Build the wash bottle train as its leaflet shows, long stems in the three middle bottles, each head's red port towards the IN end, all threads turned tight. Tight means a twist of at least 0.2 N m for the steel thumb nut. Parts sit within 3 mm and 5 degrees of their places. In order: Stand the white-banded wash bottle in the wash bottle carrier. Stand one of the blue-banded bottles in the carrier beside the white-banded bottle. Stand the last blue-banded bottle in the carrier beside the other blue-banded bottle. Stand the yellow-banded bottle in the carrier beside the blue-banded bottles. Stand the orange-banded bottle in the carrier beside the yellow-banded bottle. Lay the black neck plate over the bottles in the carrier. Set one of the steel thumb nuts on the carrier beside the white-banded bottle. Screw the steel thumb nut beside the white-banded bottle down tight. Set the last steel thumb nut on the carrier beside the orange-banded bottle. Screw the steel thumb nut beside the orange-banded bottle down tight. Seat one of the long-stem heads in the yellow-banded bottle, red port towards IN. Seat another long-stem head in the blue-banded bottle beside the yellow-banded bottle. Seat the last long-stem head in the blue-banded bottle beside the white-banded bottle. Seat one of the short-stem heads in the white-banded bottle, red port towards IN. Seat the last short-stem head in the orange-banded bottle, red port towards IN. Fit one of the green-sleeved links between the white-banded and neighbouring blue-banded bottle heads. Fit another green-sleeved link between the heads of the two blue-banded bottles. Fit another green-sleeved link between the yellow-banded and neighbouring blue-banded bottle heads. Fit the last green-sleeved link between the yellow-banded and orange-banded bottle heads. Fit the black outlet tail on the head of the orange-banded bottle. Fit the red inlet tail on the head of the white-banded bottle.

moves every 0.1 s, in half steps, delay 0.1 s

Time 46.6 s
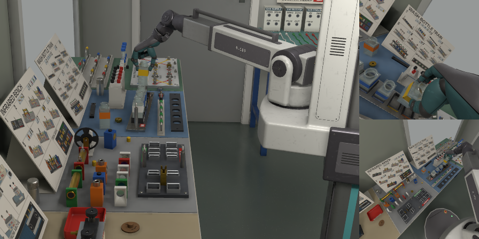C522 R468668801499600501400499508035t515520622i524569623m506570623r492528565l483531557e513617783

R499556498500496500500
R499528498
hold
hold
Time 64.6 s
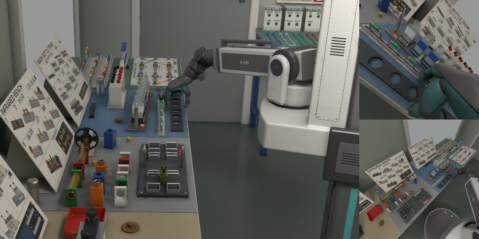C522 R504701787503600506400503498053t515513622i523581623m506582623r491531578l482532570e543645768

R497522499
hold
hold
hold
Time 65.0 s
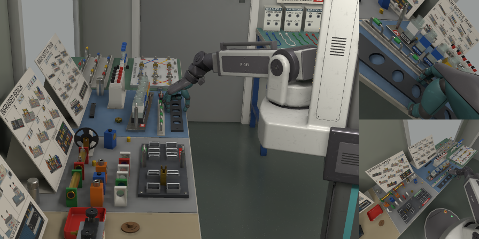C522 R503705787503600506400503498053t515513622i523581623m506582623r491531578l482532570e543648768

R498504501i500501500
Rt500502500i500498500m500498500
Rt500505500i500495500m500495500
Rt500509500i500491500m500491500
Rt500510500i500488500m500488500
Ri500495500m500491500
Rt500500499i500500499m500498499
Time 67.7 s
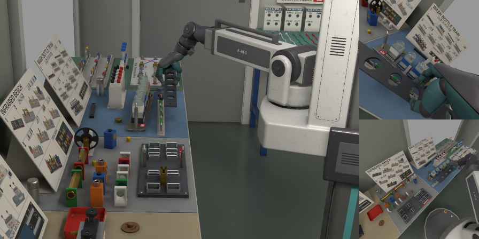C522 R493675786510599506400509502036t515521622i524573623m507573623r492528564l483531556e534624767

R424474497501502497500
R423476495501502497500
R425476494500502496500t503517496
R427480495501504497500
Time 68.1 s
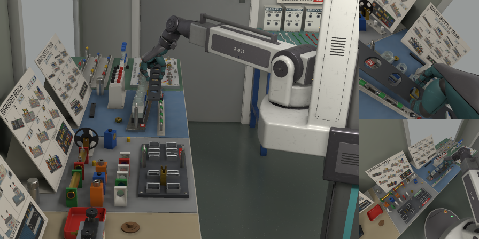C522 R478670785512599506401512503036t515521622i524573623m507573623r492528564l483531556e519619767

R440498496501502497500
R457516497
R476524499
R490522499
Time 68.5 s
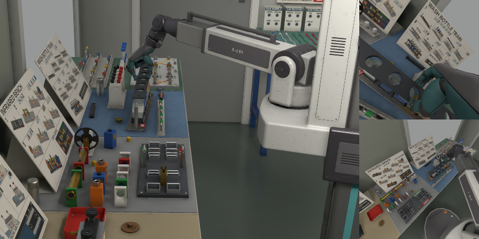C522 R467670784515599506401515504036t516522622i524573623m507573623r492528564l483531556e506618767

R497514499
hold
hold
hold
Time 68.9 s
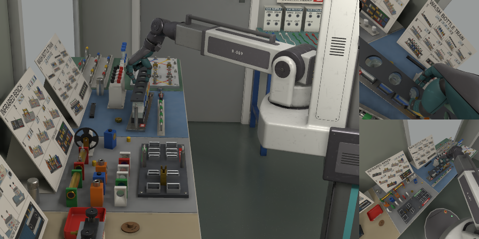C522 R466673784514599506401514504036t516522622i524573623m507573623r492528564l483531556e505620767

R499500503498502501500
R498502504496504500500
R498508504496504500500
R499514503
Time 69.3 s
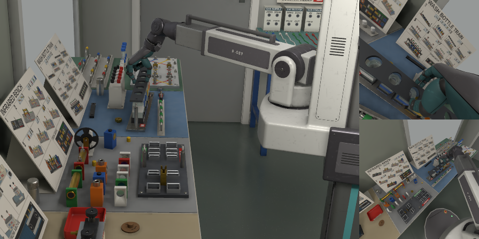C522 R466673784514599504401514506036t516522622i524573623m507573623r492528564l483531556e505621768

R501518502
R500518500
R498516501
R497518499
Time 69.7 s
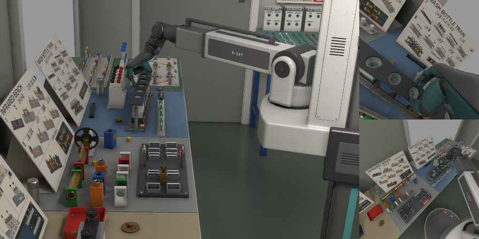C522 R466677785514599503401514506036t516522622i524573623m507573623r492528564l483531556e506624768

R500518500
R500516500
R498508501
hold
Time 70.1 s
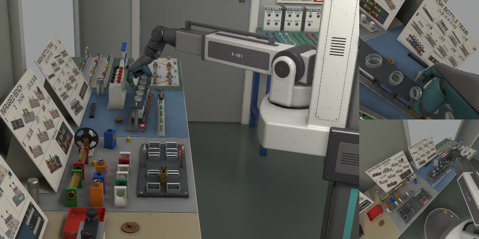C522 R466680785514599503401514506036t516522622i524573623m507573623r492528564l483531556e506627768

hold
Rt501513496i500495499m499494498
Rt500504499i500498500m500498499r500500499
Rt500499500i500501500m500501500r500500501
Rr499500500
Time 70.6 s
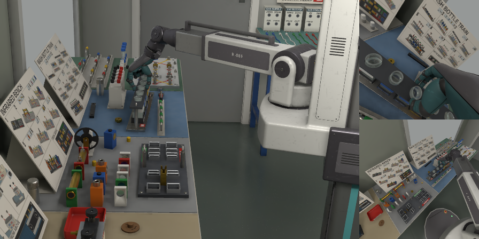C522 R466681785514599503401514506037t515521622i524573623m506573623r492528564l483531556e506627768

Rt500498500i500501500m500501500r500500499
Ri500501500m500501500r500500499
Rt500497500i500503500m500503500
Rt500494500i500507500m500507500r500500503l500499504
Rt500493500i500508500m500508500r500499505l500500504
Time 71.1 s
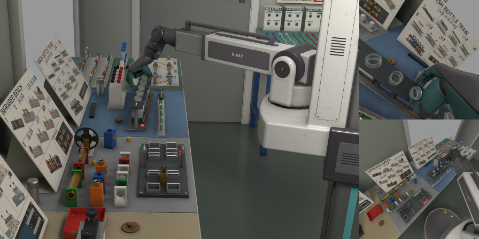C522 R466680785514599503401514506041t515519622i524575623m507575623r492528564l483531556e505627768

Rr499502509l500501507
Rr499501506l500500505
Rl500501508
Rr500501503l500501506
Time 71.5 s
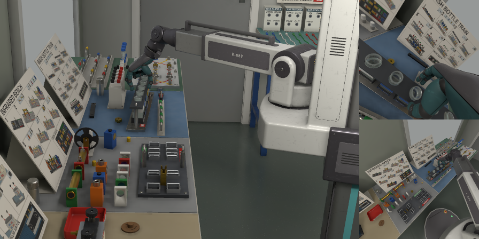C522 R466680785514599503401514506055t515513622i524583623m507583623r492529572l483531563e505627768

R500490500r500501503l500501506
R500472500r500501502
R500446504r500501502
R502422511i500499500m500499500l500501502
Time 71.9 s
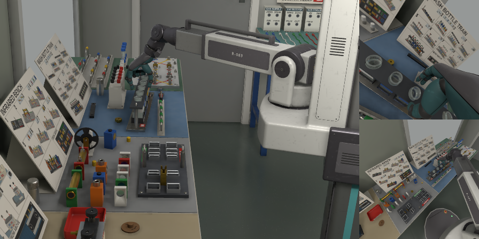C522 R466678785514599503401514506055t515513622i524583623m507583623r492530577l482532569e506625768

R509418528498508501500t500503500i500496500m500496500
R520432549499524503500t500505500i500495500m500495500
R529460567500542504500i500495500m500495500
R533488576503554508500i500495500m500494500
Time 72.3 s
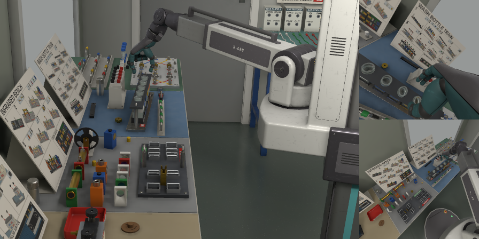C522 R469662790513599502402513514050t516515622i524580623m507580623r492531578l482532570e508612772

R532506579504560507500i500495500
R532516579504564507500t499501500
R534520578504564507500t499502500
R533522576505564508500t500503500
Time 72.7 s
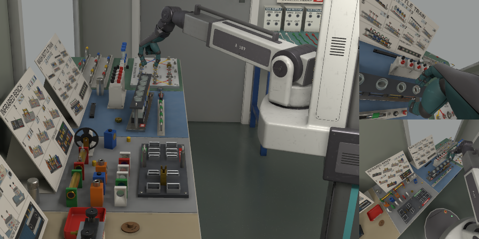C522 R475662806508600499415507553041t515518622i524574623m507574623r492531578l482532570e514613777

R532526575505564508500t500501500m500499500
R532534572504562507500t500505499i500497500m500496499r500500498l500500499
R527548564503552505500t500501500i500501500m499500500r500500499l500500501
R522560552503538505500t500501500i500501500m500501500l500500501
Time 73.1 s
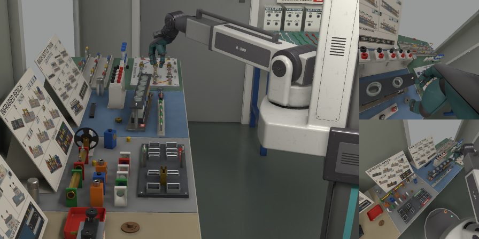C522 R483667822501600499447502585038t515520622i524573623m507573623r492531578l482532570e516618782

R517574537503520501500
R510582522502508499500
R502586511
R500588504
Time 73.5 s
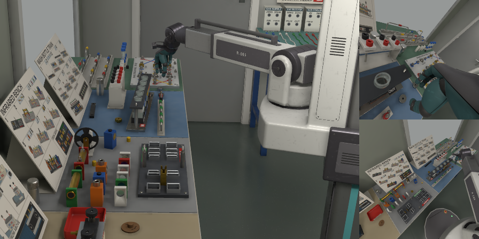C522 R486681830499600500463500593037t515521622i524574623m507574623r492531578l482532571e516631786

R500576500
R499556498
R499532498
R497514499
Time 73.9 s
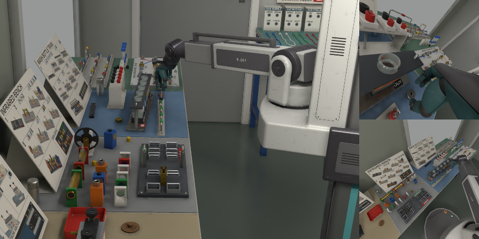C522 R487697831499600500464500593038t515521622i524574623m507574623r492531578l482532571e516644787

hold
hold
R500500500
R500512500
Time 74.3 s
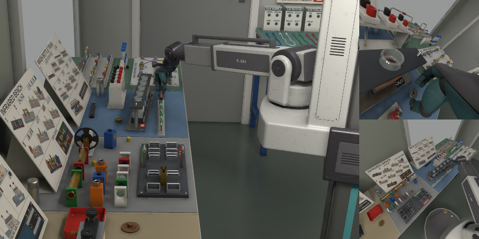C522 R486699831499600500464500593038t515521622i524574623m507574623r492531578l482532571e516645787

R498522501
R498526501
R498522501
R500514500
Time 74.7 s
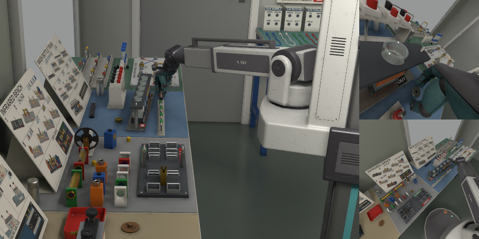C522 R486703831499600500463500593038t515521622i524574623m507574623r492531578l482532571e516648787

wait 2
Rt500501500i500498500m500498500
Rt500505500i500495500m500495500
Rt500508500i500491500m500491500
Rt500511500i500490500m500489500
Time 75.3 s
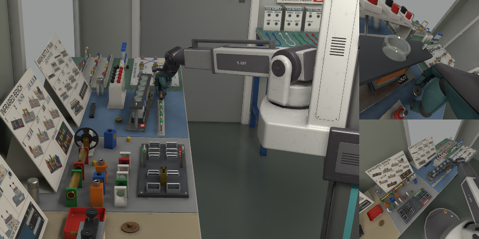C522 R486704831499600500463500593034t515522622i524572623m507572623r492531578l482532571e516650787

Rt500509500i500494500m500495500
Rt500501500i500495499m500500499
Rt500503498i499498499m499498498l501500500
Rt501507497i499495499m499494498r500499496l501500497
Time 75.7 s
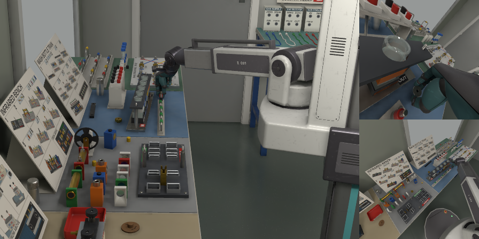C522 R486704831499600500463500593021t515529623i524565623m507566623r492531578l482532571e516650787

Ri499497499l502499496
Rt501506498m500497499r500499496
Rt501507498m500497499r500499496l502499496
Rr500499496l501499496
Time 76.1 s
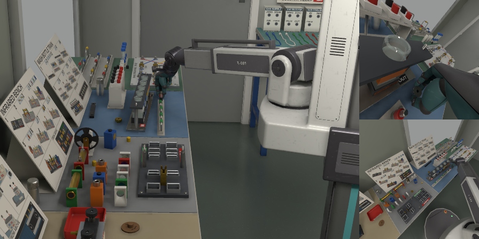C522 R486704831499600500463500593020t515529622i524564623m506564623r492530575l483531567e516650787

Rt500507498i499496500m500496499r500499496
R497496499r500499496l501500496
R498482501r500499496
R500462500
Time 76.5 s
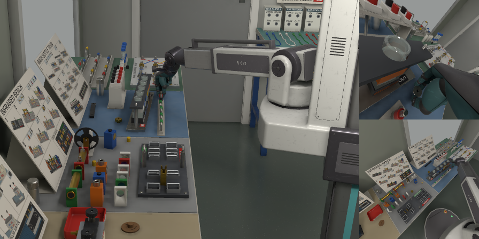C522 R486704831499600500463500593020t515529621i524564623m506564623r492529571l483530562e516650787

R500434500r500499496l500500498
R498408497t500508498r500500496l500500498
R493396485t500510497i500496499m500495498
R488400470500498500500t501511497i499495499r500500497l501501498
